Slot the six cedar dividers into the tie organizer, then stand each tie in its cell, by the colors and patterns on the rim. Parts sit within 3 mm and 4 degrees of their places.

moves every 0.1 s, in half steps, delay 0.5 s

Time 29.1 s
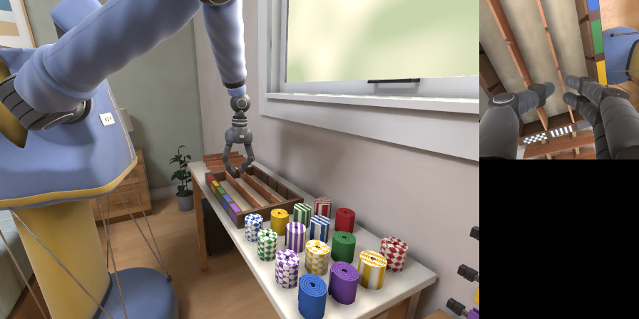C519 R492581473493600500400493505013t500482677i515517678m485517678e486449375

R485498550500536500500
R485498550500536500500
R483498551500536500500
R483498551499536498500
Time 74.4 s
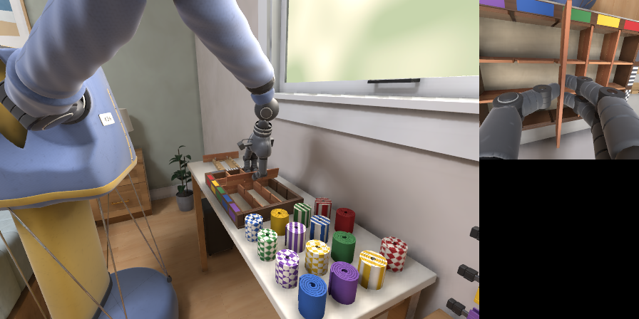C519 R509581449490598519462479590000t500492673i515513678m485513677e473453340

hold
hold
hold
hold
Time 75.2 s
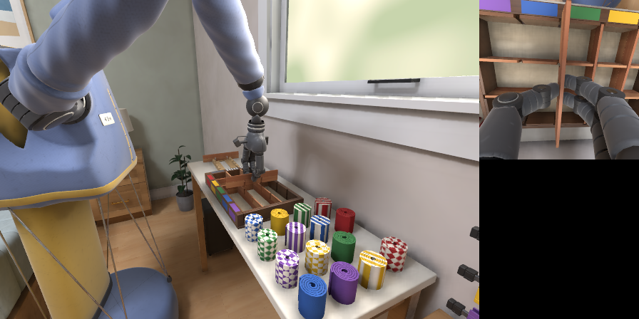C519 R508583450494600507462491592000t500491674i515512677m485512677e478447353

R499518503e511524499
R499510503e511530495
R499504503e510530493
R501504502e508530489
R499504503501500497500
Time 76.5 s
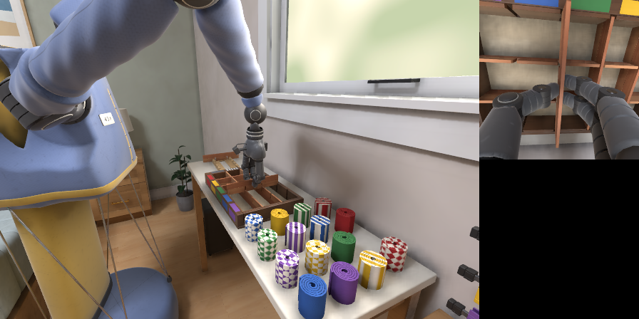C519 R508590450499600509461491592000t500491674i515512677m485512677e480456349

R496514502
R498504501
R498500501
hold
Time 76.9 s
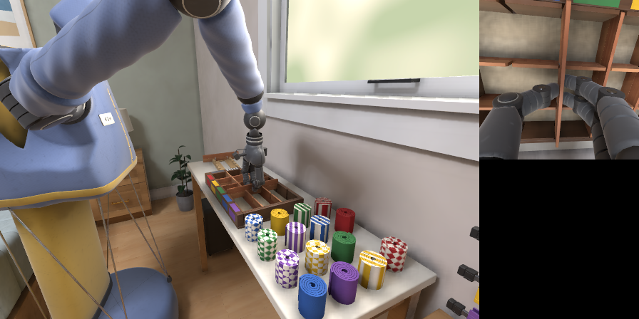C519 R508595450498600509462491592000t500490674i515512677m485512677e482460350

Rt500513495i500481490m500482490
hold
hold
hold
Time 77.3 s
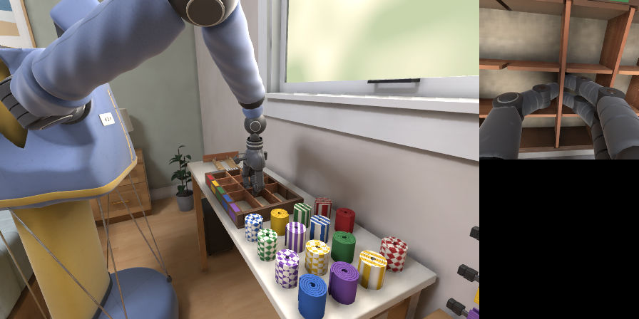C519 R508598450498600509462491592000t500490674i515512677m485512677e483462351

R498498501
hold
hold
Rt500507497i500491496m500491496
Rt500500499i500499500m500499500
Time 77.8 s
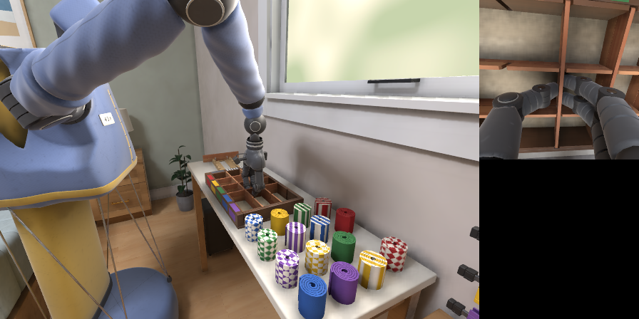C519 R508598450498600509462491592000t500489675i515511677m485511676e483462351

Rt500498500i500501500m500501500
Rt500497500i500503500m500503500
hold
Rt500499500
R498488501t500499500
R498472501t500497501i500501501m500501501e493482499
R496450505i500502501m500502501
R494426510t500497501
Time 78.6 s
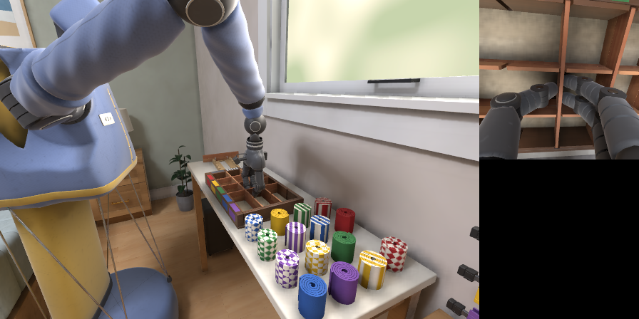C519 R508598450498600509462491592006t500486675i515514677m485514676e483462350

R485428532498500501500m500501501
R474450567i500501500e510470551
R466476592498502501500e524482573
R463490600e528494580
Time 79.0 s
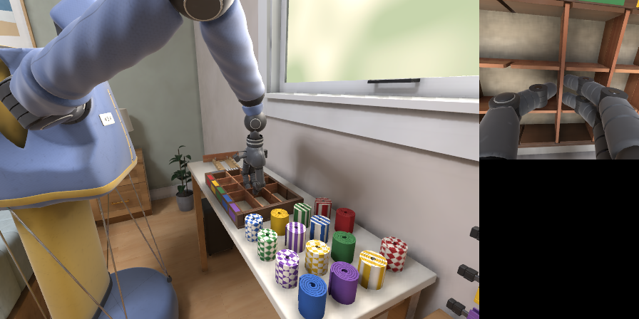C519 R508592450498600509462491592009t500484676i515515678m485515677e481458350

R462498598500502500500e528502580
R462498596m500501500e526504581
R462496596500502500500e524504587
R461496599e521506586
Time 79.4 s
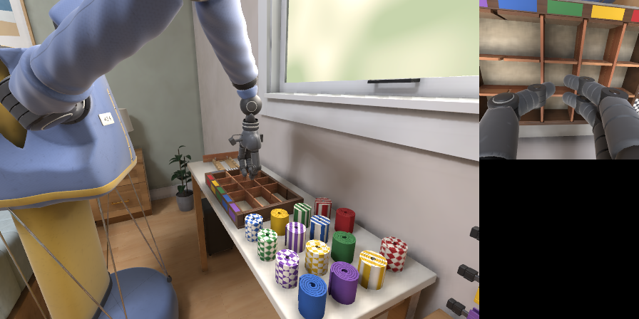C519 R502581466498600508463492592012t500482676i515516678m485517678e482450360

R461498599500502500500e518506587
R461498599e515506587
R462498598502502499500e512508588
R460498597e507510588
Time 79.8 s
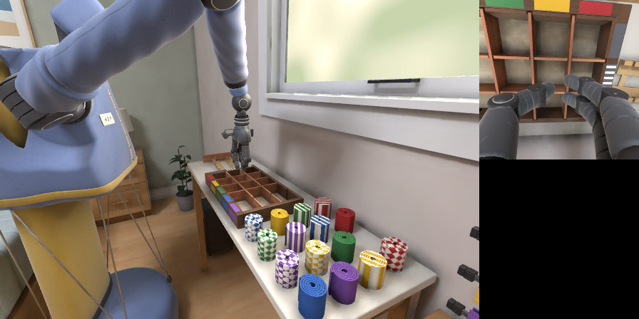C519 R495581484498600507464492593012t500482676i515517678m485517678e488450380

R460498597500502500500e503510590
R462498598e500508592
R462498598500502500500e497510591
R460498597e495512590
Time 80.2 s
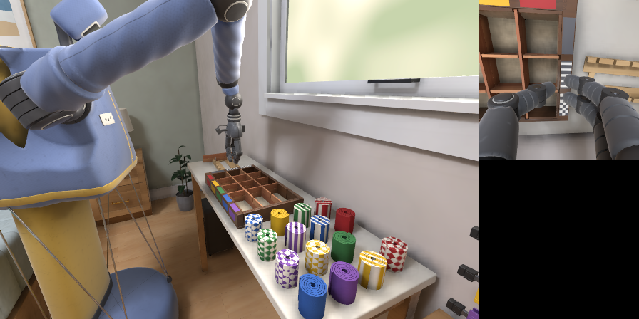C519 R486581509498600507465493593012t500482676i515517678m485517678e491450401

R462498596502502499500e492516590
R462498598e487514590
R461500599502502499500e482514592
R461498599e478514592
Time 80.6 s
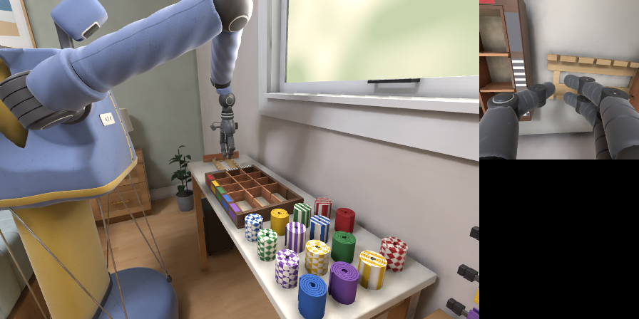C519 R479581528498600507466493594012t500482676i515517678m485517678e490451423

R462498596500502500500e476514589
R465500590e475516583
R470502574e478516567
R479506551e485514546
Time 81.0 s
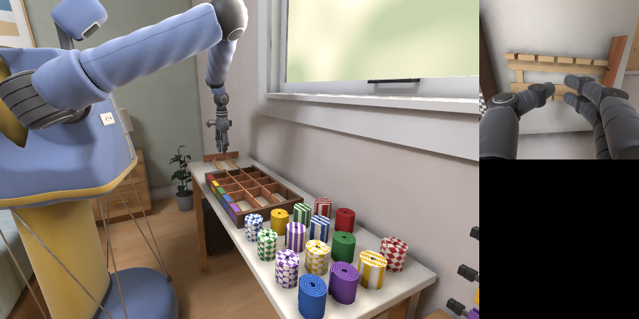C519 R470581552498600507468493594012t500482676i515517678m485517678e487453444

R488504529502502499500
hold
R497498499
hold
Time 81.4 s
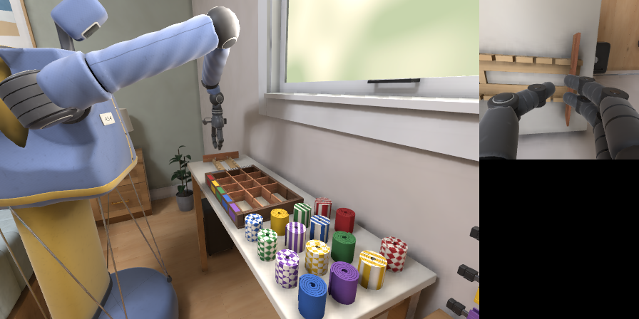C519 R463581569498600506469493595012t500482676i515517678m485517678e481456462

hold
hold
hold
R499498498
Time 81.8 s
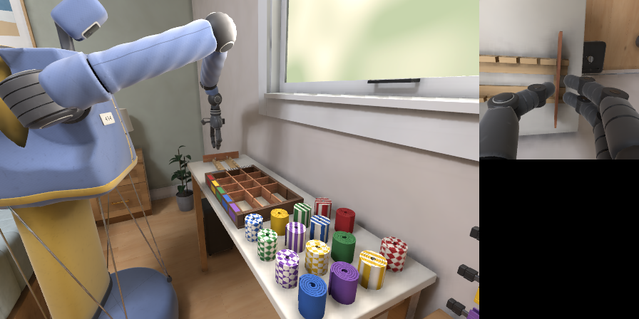C519 R462582572498600507469493595012t500482676i515517678m485517678e480457466

hold
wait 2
R509526504
R519552511
R520554512
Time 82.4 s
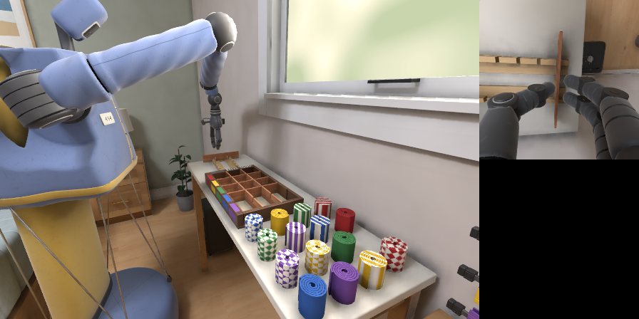C519 R462582572498600507469493595012t500482676i515517678m485517678e480457466

R515540508
R507526501
R500514500e501508502
hold
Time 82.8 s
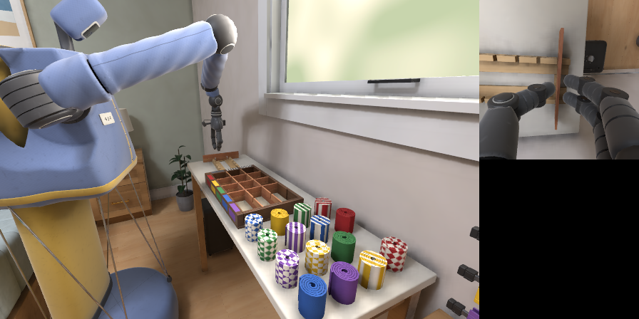C519 R464588573498600507469493595012t500482676i515517678m485517678e481461467

hold
hold
hold
Rt500504500i500495500m500495500
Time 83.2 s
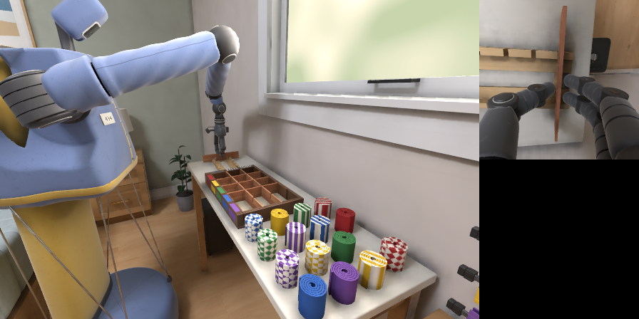C519 R467595574498600507469493595012t500482676i515517678m485517678e481466469

hold
Rt500504500i500495500m500495500
Rt500504500i500495500m500495500
Rt500504500i500495500m500495500
Rt500499500i500499500m500499500
Rt500508496i500493497m500493497
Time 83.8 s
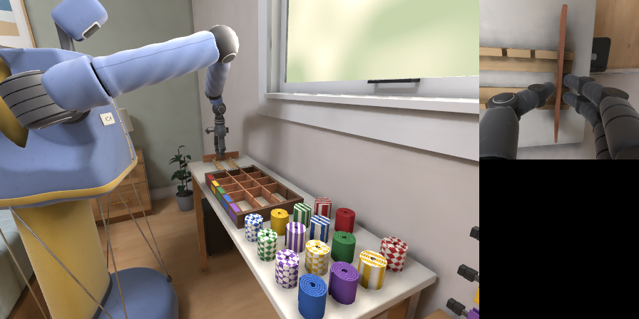C519 R467595574498600507469493595007t500485676i515514678m485514678e481466469

Rt500518491i500487493m500487493
Rt500524487i500482491m500482491
hold
R497488499
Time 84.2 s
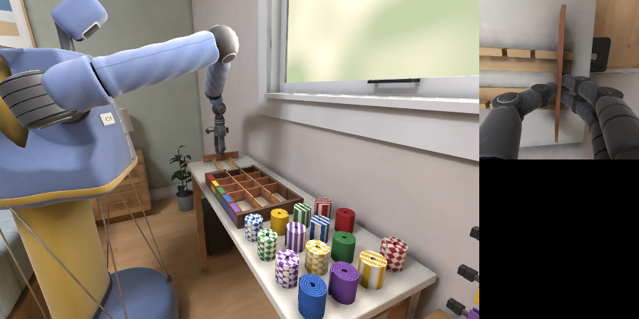C519 R467595574498600507469493595002t500486677i515511679m485511679e481466469

R497470499
R500446496t500522489
R502422490500498500500
R510424466e502450456
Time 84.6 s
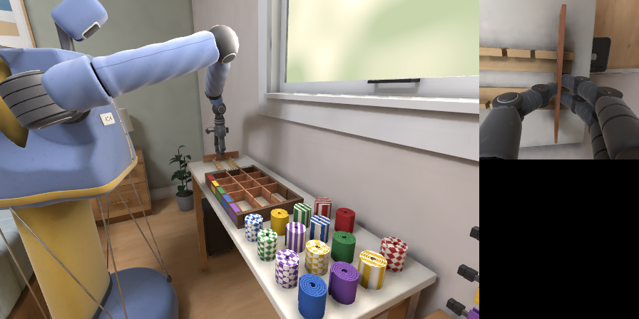C519 R467595574498600507469493595000t500488675i515510678m485510677e481466469

R521448431e516458427
R530474406e529476407
R535490397499498503500e532490400
R535496397e530494400
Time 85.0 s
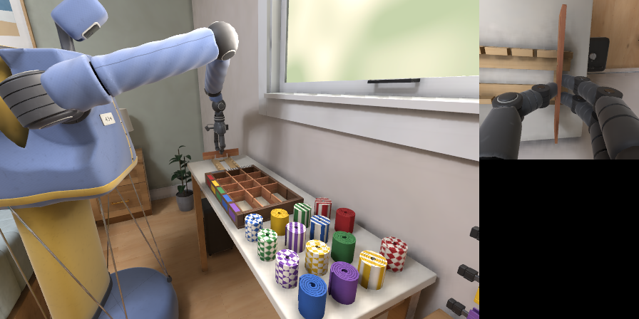C519 R467587574498600507469493595000t500488675i515510678m485510677e480459466

R533498398499498503500e524494402
R531498399e520494402
R534498400500498500500e515496402
R534498400e511496402
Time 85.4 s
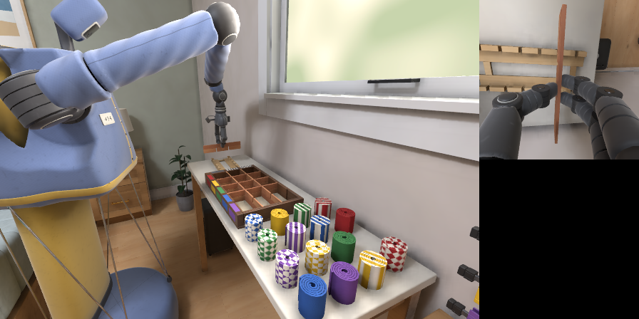C519 R473578555498600508468492594000t500488675i515510678m485510677e485452447

R533498398498498501500e507496404
R534498400e504498406
R534498400498498501500e499498406
R534498400498498501500e496500403
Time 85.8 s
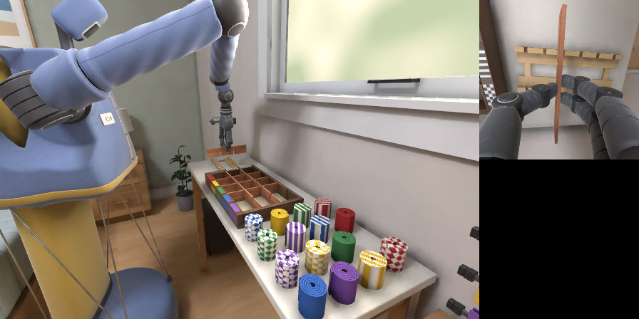C519 R480578535497600508467491594000t500488675i515510678m485510677e490450424

R532498400498498501500e492502405
R532498400e488502407
R534498400498498501500e484500407
R534498400e482502408
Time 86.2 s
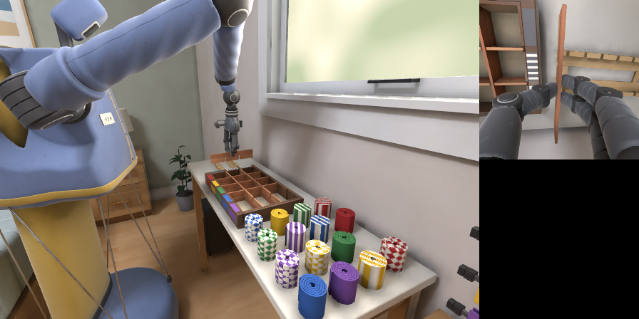C519 R488578512497600508466491594000t500488675i515510678m485510677e490449402

R532498400e479504410
R532498400498498501500e475504412
R534498400e474508414
R534498400e472504418
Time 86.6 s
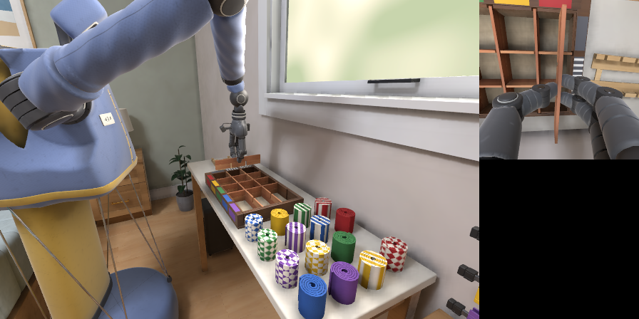C519 R497578486496600508464491593000t500488675i515510678m485510677e487449380

R532498400498498501500e469504422
R531498403e468506429
R531500408e469508435
R526504424500498500500e475512447
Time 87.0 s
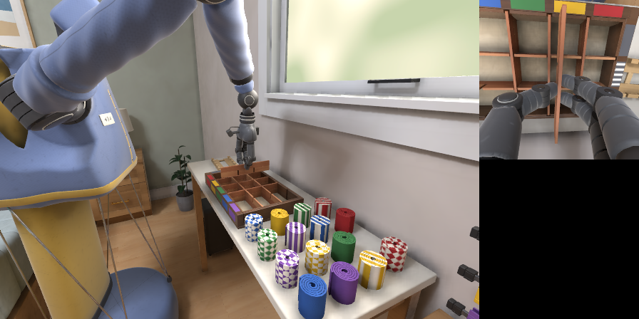C519 R505578463495600508463491592000t500488675i515510678m485510677e482450360

R517510449
R507510474
R501504493
R498500501497500499500
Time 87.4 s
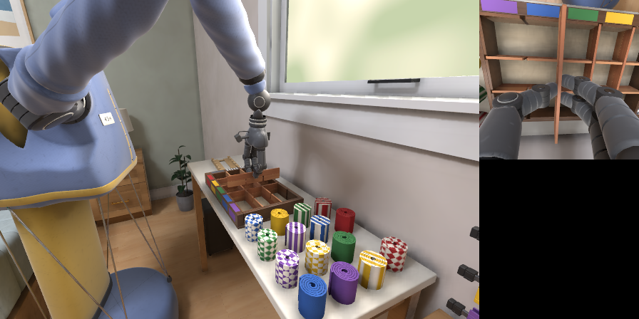C519 R512578441494600508462490592000t500488675i515510678m485510677e474450343

hold
hold
R498496501
hold
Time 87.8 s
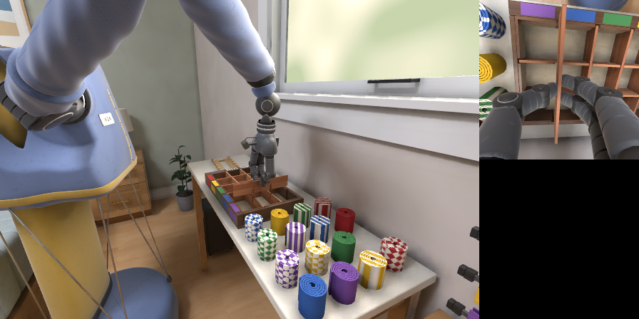C519 R515580433494599508461490592000t500488675i515510678m485510677e472452338

R497496504
R498496505
hold
R498496501
hold
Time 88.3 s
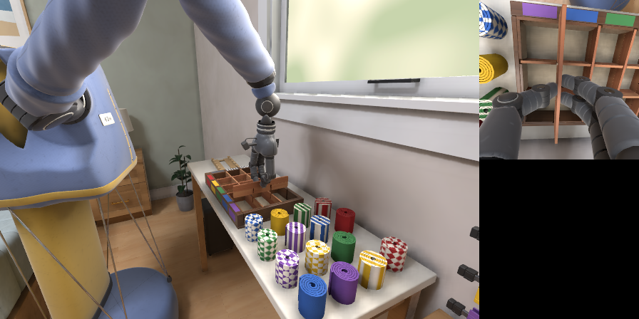C519 R515580433494600508461491592000t500488675i515510678m485510677e472452338

R498498501i500482491
R499508503500502500500
R499516503
R499516503498502501500
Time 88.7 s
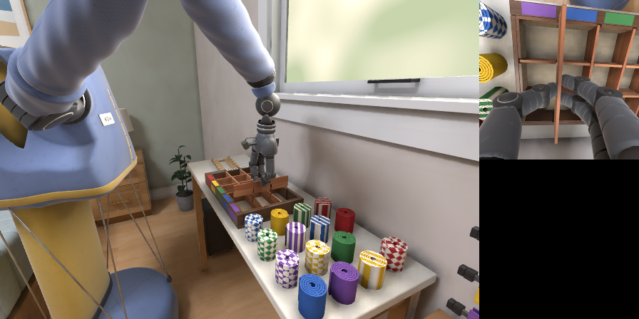C519 R515580434494600507461491592000t500488675i515510678m485510677e472452339

R499512503
R500506504
R499502503e505522493
R498502501503500496500e502532481
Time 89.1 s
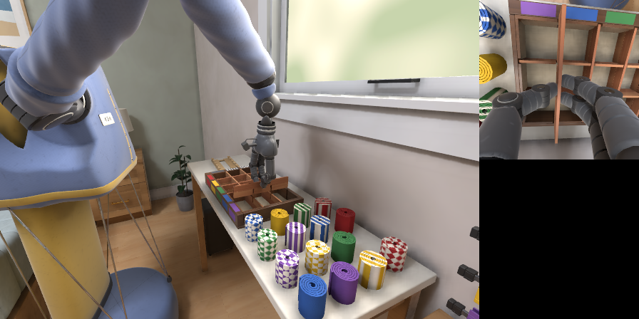C519 R515583434494600508462491592000t500488675i515509677m485510677e473454339

R496506502504500494500e498532474
R496508500503500492500e497526477
R494512501504500494500
R496516502
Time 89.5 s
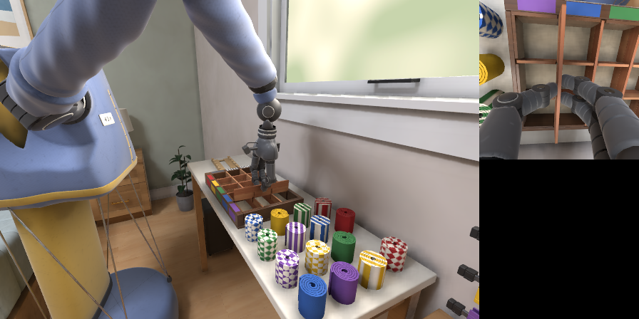C519 R516585434494600507463491592000t500488675i515509677m485510677e474456339

R496520502500500500500
R498524501499500503500
R499528503499500503500
R499522503
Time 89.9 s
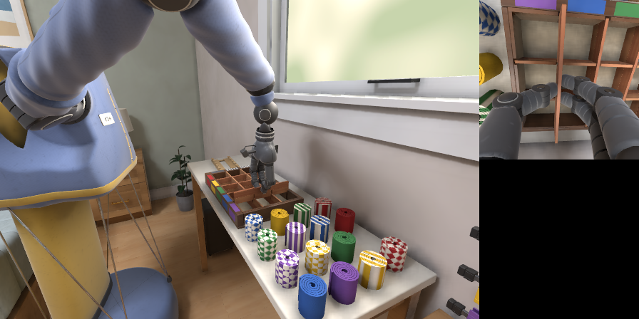C519 R515588434498600510462490592000t500488675i515509677m485510677e474461335

R498514501
hold
hold
hold
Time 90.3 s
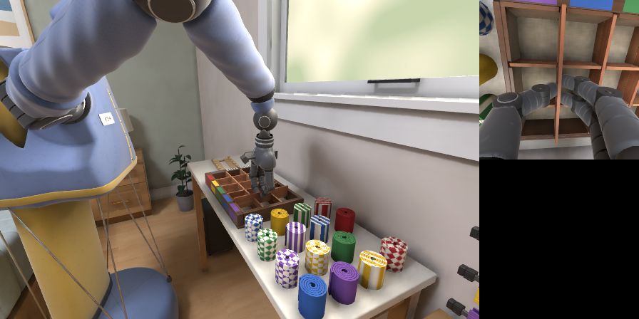C519 R515593434497600509463490592000t500488675i515509677m485510677e476465336

Rt500517492i500486494m500487494
Rt500506498i500495498m500495498
Rt500499500i500501500m500501500
Rt500498500i500502500m500502500
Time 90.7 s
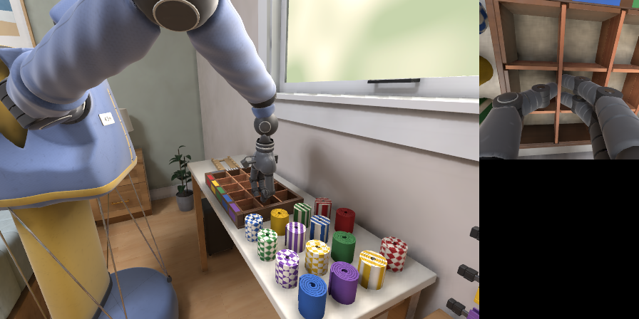C519 R515595434497600509463490592000t500488676i515510678m485511678e476466336

Rt500497500i500503500m500503500
Rt500496500i500504500m500504500
Rt500487500i500513500m500513500
Rt500480500i500520500m500520500
Rt500479500i500523500m500522500
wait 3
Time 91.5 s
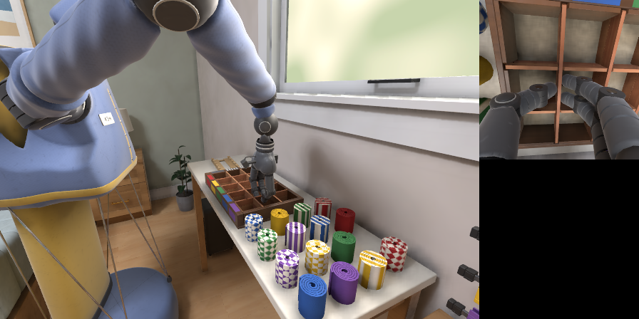C519 R515595434497600509463490592009t500483676i515514678m485515678e476466336

hold
Rm500501500
R498494501
R498480501e496490502
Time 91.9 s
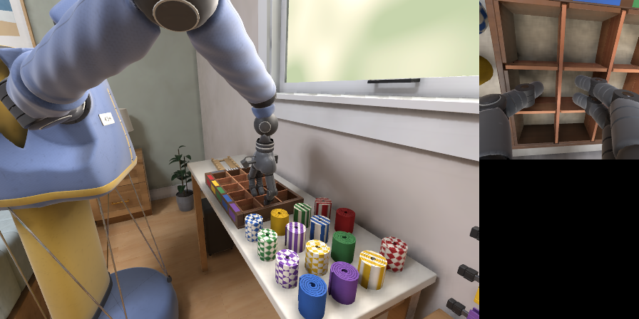C519 R515595434497600509463490592053t500461676i515537678m485537678e476466336

R498462501e491478500
R499436498e484468495
R502420486498504501500
R515440454498512501500
R529470420496520500500
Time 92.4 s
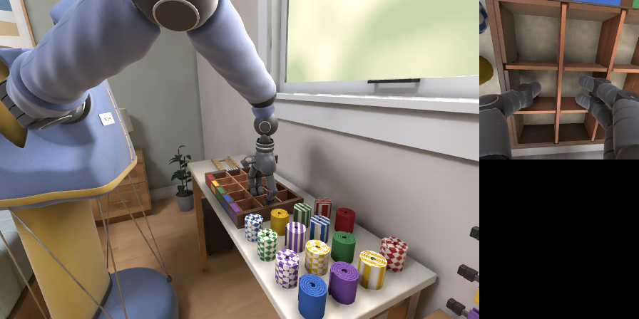C519 R515594434497600509463490592056t500460676i515539678m485539678e476465336

R536488403496524500500e465506448
R536496403496524500500e466508450
R534498404496524500500e467512454
R534496404496524500500e469514457
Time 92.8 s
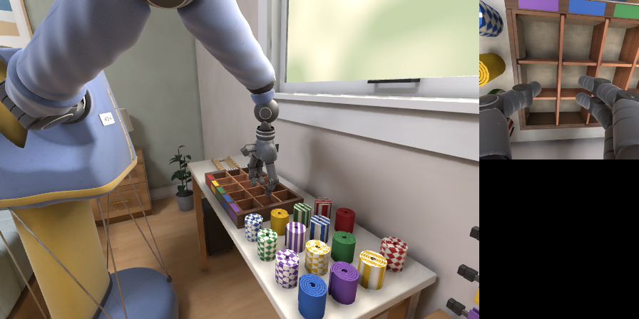C519 R517580429497600509466491594057t500460676i515539678m485539678e470458331

R534496404496524500500e471514461
R534498404496524500500e474512466
R536498403495524498500
R536496403495524498500
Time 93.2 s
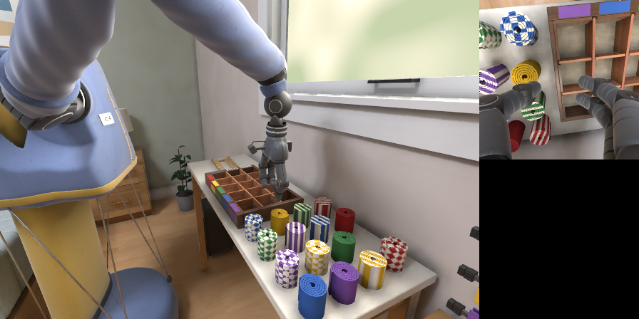C519 R525579407498600507484493598057t500460676i515539678m485539678e462460320

R534496404495526498500e481514476
R534496404495526498500e483510480
R537496405495524498500e487510484
R535498406496522500500e492510488
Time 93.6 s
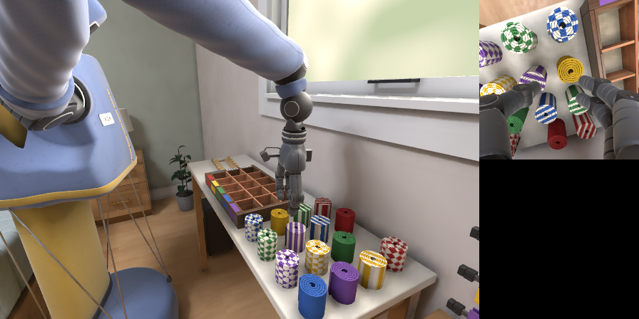C519 R533579385499600505503495600057t500460676i515539678m485539678e455462312

R534500408496522500500
R530502417495522498500
R520508443495516498500
R512512467497508499500
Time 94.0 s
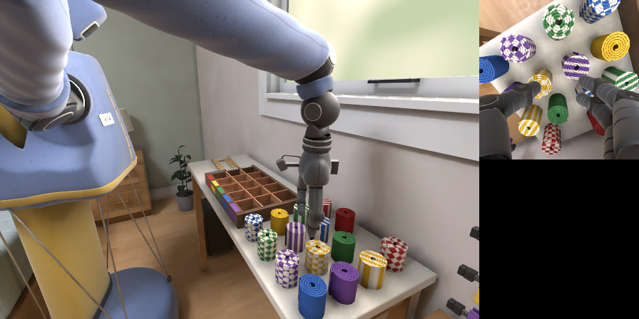C519 R541579363500600503522497598057t500460676i515539678m485539678e451464306

R504508487497504499500
hold
hold
hold
